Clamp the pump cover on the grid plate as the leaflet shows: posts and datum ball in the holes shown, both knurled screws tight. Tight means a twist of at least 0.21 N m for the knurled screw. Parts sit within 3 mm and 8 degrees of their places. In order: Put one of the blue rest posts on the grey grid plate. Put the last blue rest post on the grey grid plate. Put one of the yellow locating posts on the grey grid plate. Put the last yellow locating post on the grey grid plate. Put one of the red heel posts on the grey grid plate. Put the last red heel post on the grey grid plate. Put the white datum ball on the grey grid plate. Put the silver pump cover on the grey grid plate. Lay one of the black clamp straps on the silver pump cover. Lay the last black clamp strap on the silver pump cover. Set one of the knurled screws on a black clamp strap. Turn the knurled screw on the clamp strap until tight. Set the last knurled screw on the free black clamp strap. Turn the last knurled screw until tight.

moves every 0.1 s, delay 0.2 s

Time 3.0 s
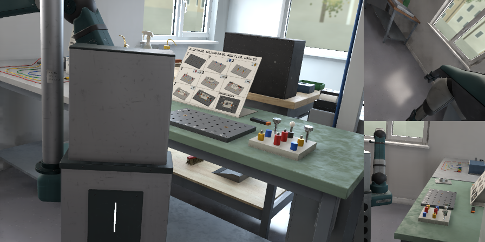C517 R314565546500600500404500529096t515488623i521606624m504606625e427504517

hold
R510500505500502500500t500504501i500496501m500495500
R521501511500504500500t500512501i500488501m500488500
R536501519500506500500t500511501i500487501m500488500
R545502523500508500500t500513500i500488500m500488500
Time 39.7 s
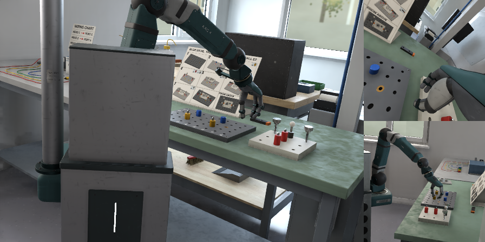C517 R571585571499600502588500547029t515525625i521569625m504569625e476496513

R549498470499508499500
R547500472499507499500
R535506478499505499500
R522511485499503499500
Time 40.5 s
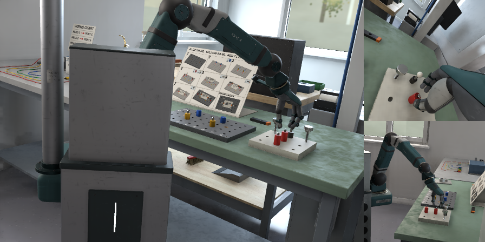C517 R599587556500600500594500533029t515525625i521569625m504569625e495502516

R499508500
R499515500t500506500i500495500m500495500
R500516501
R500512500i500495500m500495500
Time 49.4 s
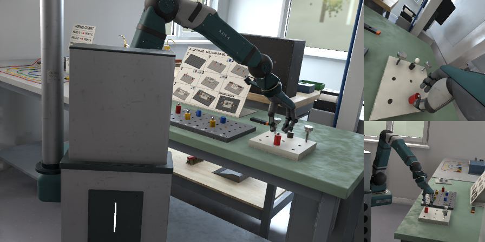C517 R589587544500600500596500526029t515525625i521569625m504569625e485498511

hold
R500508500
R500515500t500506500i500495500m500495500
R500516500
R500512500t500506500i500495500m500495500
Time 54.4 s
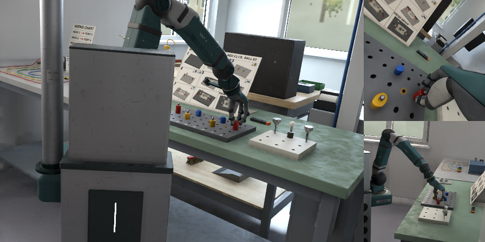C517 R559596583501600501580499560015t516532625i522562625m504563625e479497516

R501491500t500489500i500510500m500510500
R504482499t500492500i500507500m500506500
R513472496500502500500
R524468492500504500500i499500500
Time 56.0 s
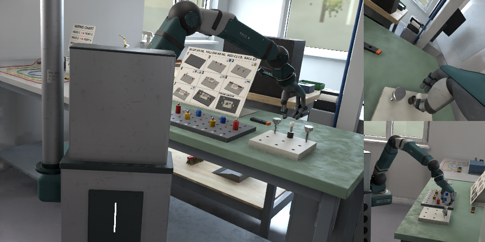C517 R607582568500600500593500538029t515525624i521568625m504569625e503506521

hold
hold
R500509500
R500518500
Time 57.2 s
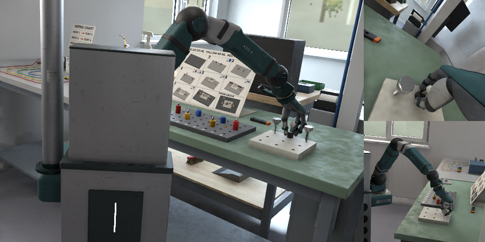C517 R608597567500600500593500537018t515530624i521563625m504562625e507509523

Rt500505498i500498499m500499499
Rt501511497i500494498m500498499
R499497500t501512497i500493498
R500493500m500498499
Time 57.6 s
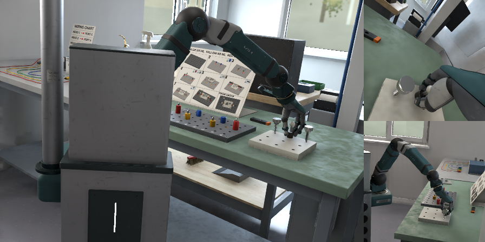C517 R608597567500600500593500537016t516530624i521562625m504561625e508509523

R500487500m501497498
R500481500
R498470501
R494461504500499500500t500511497i499492498m500496499
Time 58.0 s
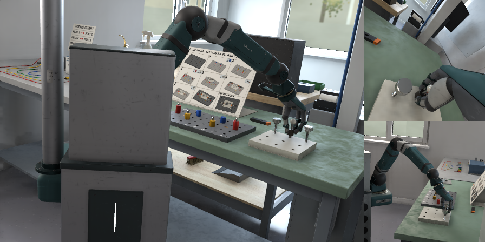C517 R608592567500600500593500537015t516531624i521562625m504561625e506508522

R484458514500496500500t500513496i499491497m500495498
R473463524500494500500t501514496i499490497
R463478532500492500500
R457492537500490501500
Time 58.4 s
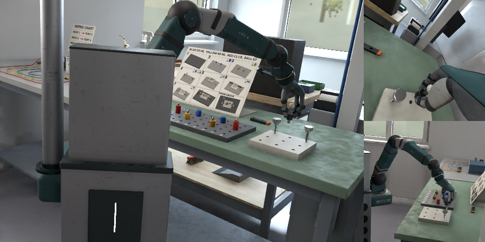C517 R602577572501600500591499542015t515532624i521562625m504561625e499504521

R455502540500489501500
R455505541500489501500
R454507541500489500500
R454507542500488500500
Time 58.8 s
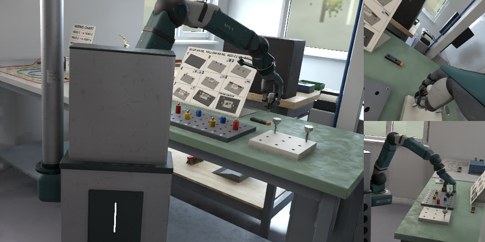C517 R584576587500600500584500554015t515532624i521562625m504561625e490501522

R453506542500488500500
R453506542500488501500
R453506542500488501500
R453506542500488501500
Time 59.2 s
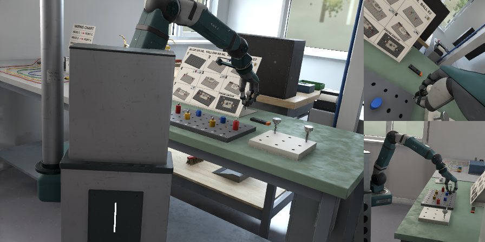C517 R565579602501600500574500568015t515532624i521562625m504561625e484499523

R453507542501488500500
R452507541501488500500
R452507542500488500500
R453508542500488501500
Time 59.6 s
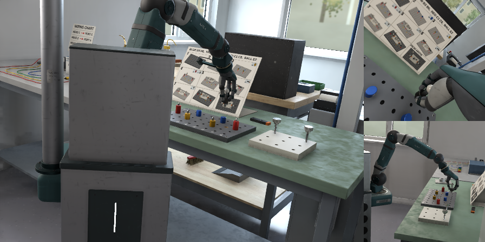C517 R549581615501600500563500578015t515532624i521562625m504561625e481499525

R455514540500489501500
R459520536500490500500
R470524525501493500500
R483523514501496500500
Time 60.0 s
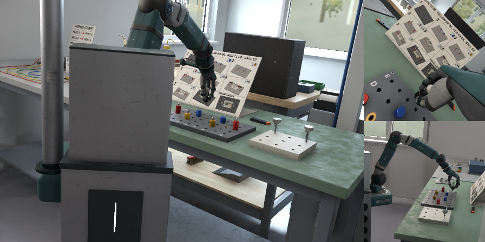C517 R529586632500600499547501588015t515532624i521562625m504561625e479501533

R492515506
hold
hold
hold
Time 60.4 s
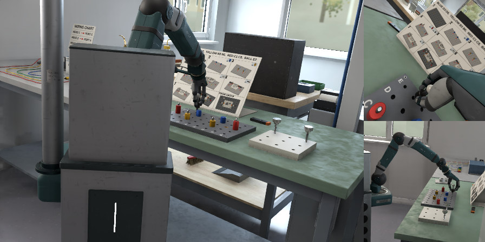C517 R525593635500600500544500590015t515532624i521562625m504561625e480502536

R500502501
R500505501
R500507501
R500506500
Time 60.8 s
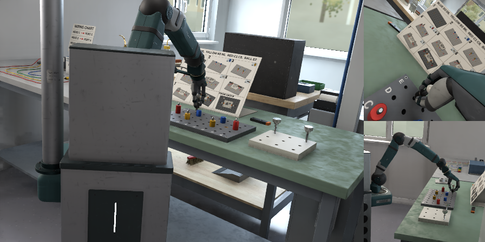C517 R525593636500600500544500590015t515532624i521562625m504561625e480503536

R500506500
R500505499
R500503500
hold
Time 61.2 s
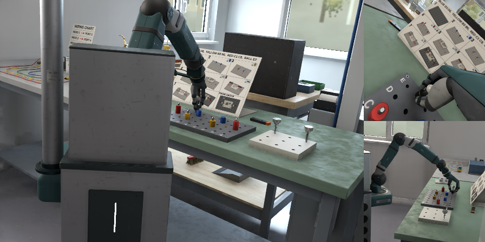C517 R524596636500600500544500590015t515532624i521562625m504561625e480503538

hold
R500500500
hold
R500503500
R500506500
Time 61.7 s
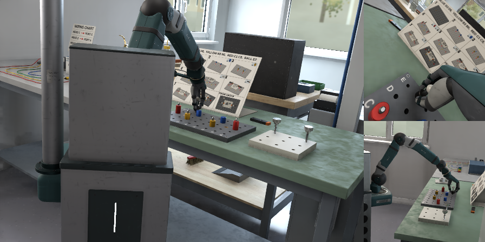C517 R525597636500600500544500590015t515532624i521562625m504561625e480503538

R500506500
R500503500t502510497i500493498m500496499
R500500500t501504499i500498499m500499499
R500499500t500499500i500501500m500501500
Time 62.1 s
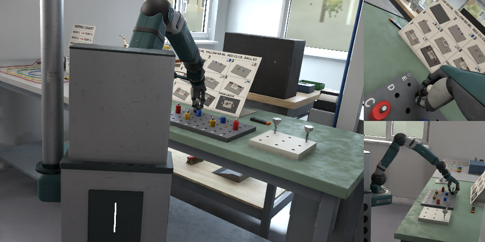C517 R525598636500600500544500590015t515532624i521561625m504561625e481504539

Rt500497500i500504500m500504500
R499498501t500495500i500505500m500505500
R494491503500498499500t500491500i500509500m500510500
R486484505500495498500t500494500i500506500m500508500
R473484509500489496500m500505500
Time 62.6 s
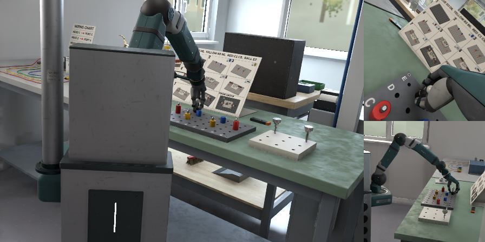C517 R524598636500600500544500590023t515527624i521566625m504565625e480503538

R462488513499485494500t500495500i500505500m500505500
R455494516499482494500t500486500i500515500m500514500
R454497517499482494500i500514500
R453499517500482493500t500490500
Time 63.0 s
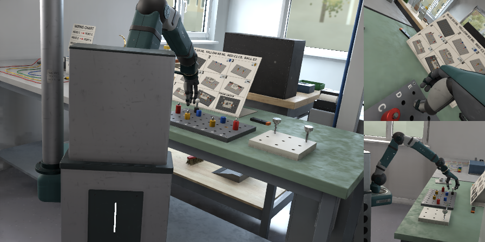C517 R513592639507600500529498596038t515521624i521573625m504573625e476502536

R453499517500482493500
R452499517501482493500
R452499517501482493500
R451500517501482493500
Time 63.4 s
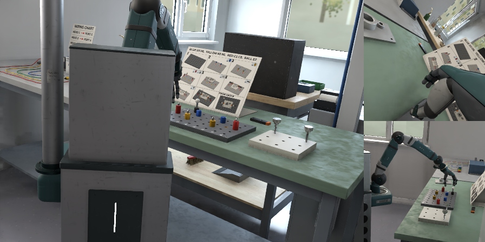C517 R495591646516599503503496600062t515509624i521585625m504585625e471502538

R451500517501482493500
R451500516501482493500
R451499516501482493500
R450499516502482493500
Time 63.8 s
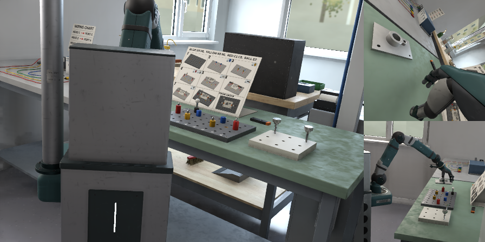C517 R476591652525596510477496597062t515508624i521585625m504585625e467503541

R450500516502482493500
R449500517503482493500
R449500517503483493500
R449502517503483493500
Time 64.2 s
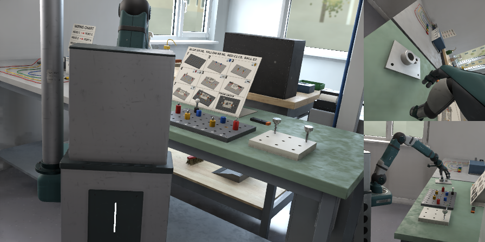C517 R459591658530594518455497589062t515508624i521585625m504585625e463504544

R451504515504483493500
R460508512503487494500
R472510508502491496500
R486508504
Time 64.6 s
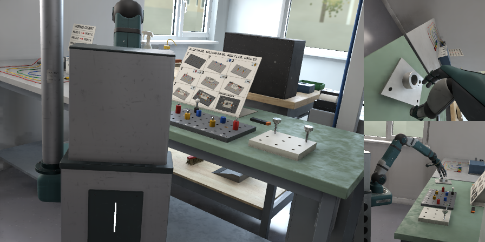C517 R440591664534589530435499576062t515508624i521585625m504585625e457508549

R494503501
hold
hold
R500506499
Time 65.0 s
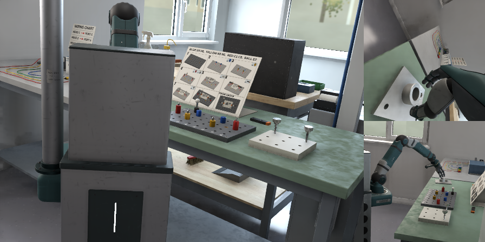C517 R432594667535587534429501570062t515508624i521585625m504585625e454510552

R500512499t500506500i500494500m500495500
R500515499
R500512499t500506500m500495500
R500507500t500505500i500495500m500495500
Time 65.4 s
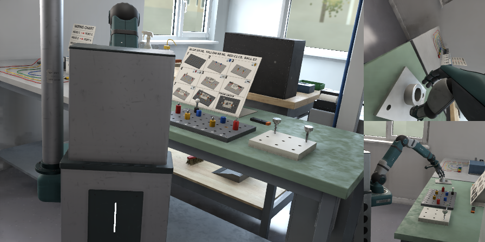C517 R432597666535587534429500570058t515511624i521583625m504583625e454511553

R500504500t500504500i500495500m500495500
Rt500504500i500495500m500495500
Rt500499500i499500500m500501500
R500501500500500500500t501511498i500493499m500497499
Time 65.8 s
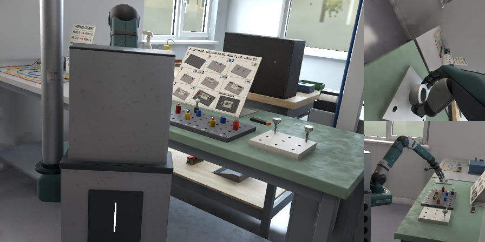C517 R432600666534587534429500570048t515515624i521578625m504578625e454511554

Rt502523495i499485497m500493498
Rt503531492i500479495m500489497
R500500500499501501500
R501499501495508506500t503531492i500479496m501489498
R502499503491515512500
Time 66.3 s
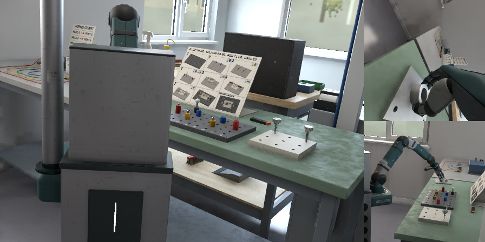C517 R432600666534587534429500570045t515517624i521577625m504577625e454511554

R502499503489520515500
R503499503490521516500
R504499503492522516500
R504499502493522516500
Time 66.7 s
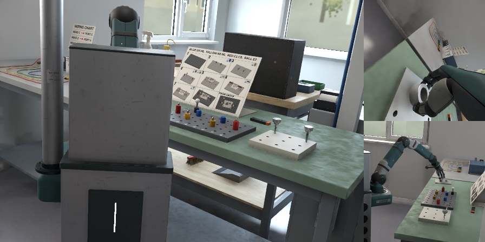C517 R432600666527594519442500582044t513517624i523576625m504576625e454513556

R504499502494523516500t508531492i497480495
R505499501495523516500
R505499501497523516500
R504500500499523517500t509531492
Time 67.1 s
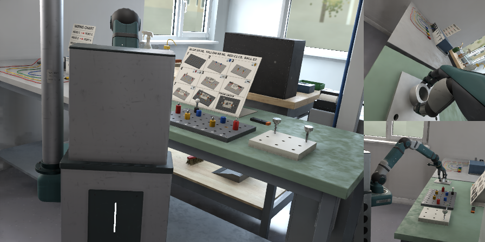C517 R432600667509600503470500595043t511518624i523576625m504576625e455514558

R504500500500523517500
R504500499501523517500
R504500499503523518500
R504501498505522518500
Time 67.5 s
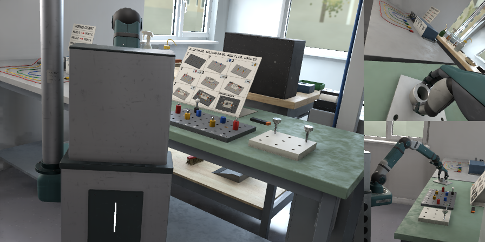C517 R433600667486599500502500600043t513517624i521576625m504575625e456514558

R504501497506521518500
R503501497507519518500t505524495i499484497m500493499
R502500498505512512500t501508499i500494499m500498500
R501499499502505505500t500499500i500501500m500501500
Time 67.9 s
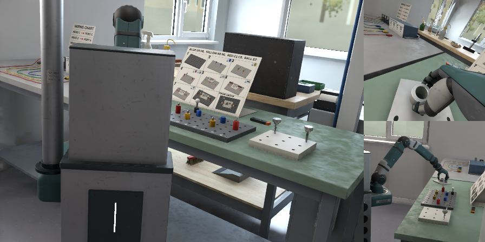C517 R433600667461591515536500593043t515517624i521576625m504575625e457511554

Rt500497500i500503500m500503500
R500499500499499499500t500496500i500505500m500505500
R499498501496491491500t500491500i500510500m500511500
R498498502494482483500t500492500i500507500m500508500
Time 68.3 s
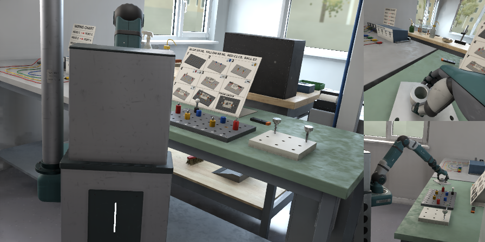C517 R433600667456587521543500590048t515515624i521578626m504577625e458510553

R497498503493477479500t500496500i500504500m500505500
R496499502494475479500
R496499502497474480500i500499500
R497499501499475481500
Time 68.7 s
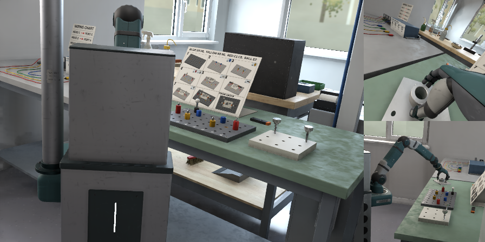C517 R433600667474596505519500598064t515507624i521586626m504586625e456513557

R498500500499484488500
hold
hold
hold
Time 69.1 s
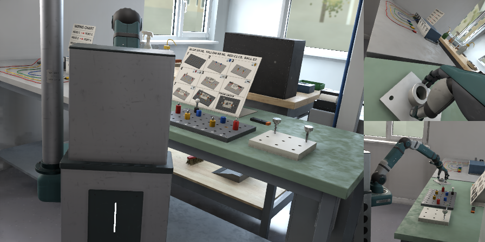C517 R433600667494600499491500600063t515508624i521585626m504586625e456514558

R499500500501500500500t500505500i500496500m500495500
R498501499
Ri500496500
R499501500t500504500i500495500m500495500
Rt500504500i500495500m500495500
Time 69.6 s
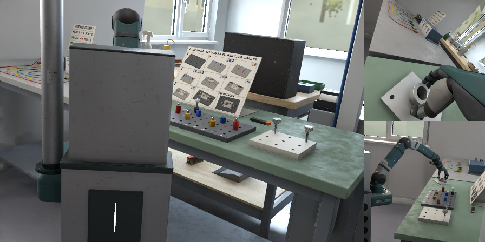C517 R432600667495600500490500600056t515512624i521582626m504582625e455514558

Rt500504500i500495500
Rt500504500i500498500m500495500
Rt500499500m501500500
Rt501511498i500491498m500497499
